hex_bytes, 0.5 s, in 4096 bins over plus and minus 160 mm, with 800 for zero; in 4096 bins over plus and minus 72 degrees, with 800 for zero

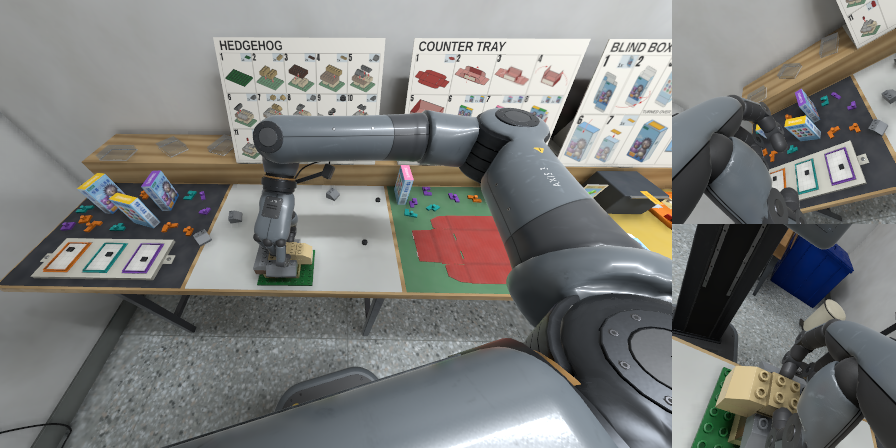R -106 417 265, 0 100 -2, -24 -2 -97, 14, tips 16 25 108, 26 66 110, 6 45 63, -13 42 57. L -459 189 167, 1 100 1, 26 1 -97, 22, tips 18 -20 107, 26 -73 109, 6 -44 75, -13 -40 67. Head -14 51. Camera 493, 0 77 63, 100 0 0

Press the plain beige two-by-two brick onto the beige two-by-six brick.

7FF8028A9800800800FFF80F8077FD7FF7F17EA8008008007FF80C8018017FF800800800800C43800800800800800800800800800800800800800800
